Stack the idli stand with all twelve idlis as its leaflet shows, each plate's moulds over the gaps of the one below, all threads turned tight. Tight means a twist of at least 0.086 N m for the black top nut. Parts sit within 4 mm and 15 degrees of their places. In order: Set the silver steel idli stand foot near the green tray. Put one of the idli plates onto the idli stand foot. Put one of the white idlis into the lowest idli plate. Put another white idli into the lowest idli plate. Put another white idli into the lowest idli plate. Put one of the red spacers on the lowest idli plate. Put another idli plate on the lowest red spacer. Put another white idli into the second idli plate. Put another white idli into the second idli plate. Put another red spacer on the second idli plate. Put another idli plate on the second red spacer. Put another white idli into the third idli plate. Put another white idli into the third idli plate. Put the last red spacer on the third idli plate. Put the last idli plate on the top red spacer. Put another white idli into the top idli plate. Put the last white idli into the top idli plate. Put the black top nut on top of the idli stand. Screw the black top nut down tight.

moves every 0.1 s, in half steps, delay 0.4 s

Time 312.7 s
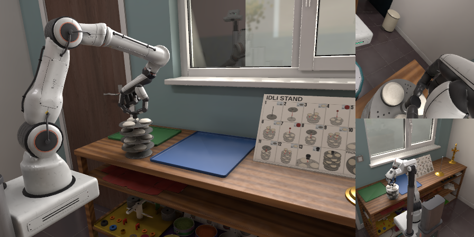C515 R447575561500600500404500526011t525543655i525587657m509564589r486561580l469560572e407484490

R499500498
R499504498
R499506498
R499506498
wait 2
R499500498500526500500
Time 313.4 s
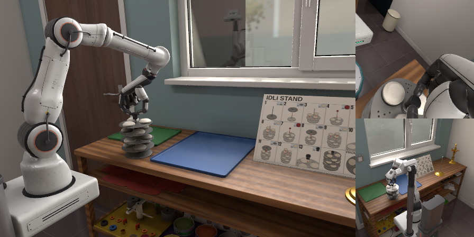C515 R447576561500600500404500526011t525543655i525587657m509564589r486561580l469560572e407484490

R499500498500556500500
R501500497500582500500
R501500497502596499500
R501500497503600498500
R498502497503596498500
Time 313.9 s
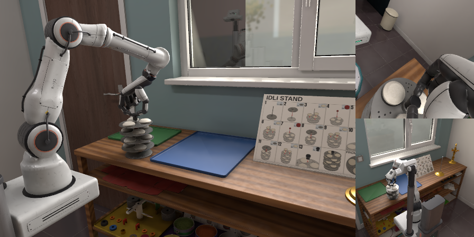C515 R447576561500600500406500533011t525543655i525587657m509564589r486561580l469560572e406483489

R498502497503584498500
R498502497503574498500
R498502497503566498500
R498502497501560497500
R498502497501548497500
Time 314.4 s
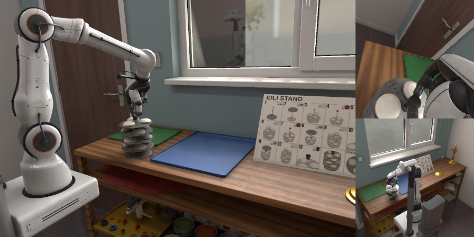C515 R448576561499600499463501593011t524543655i525587657m509564589r486561580l469560572e389478473

R496502498501540497500
R498502497499540498500
R498504497499540498500
R498504497499538498500
R498504497499538498500
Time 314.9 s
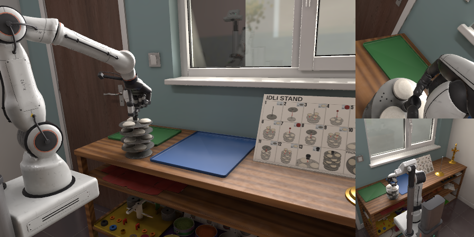C515 R448576561499600500522500598011t524543655i525587657m509564589r486561580l469560572e375478461

R498504497499538498500
R498504497499538498500t503511495
R498504497500536500500
R498504497500536500500
R499502498499540498500
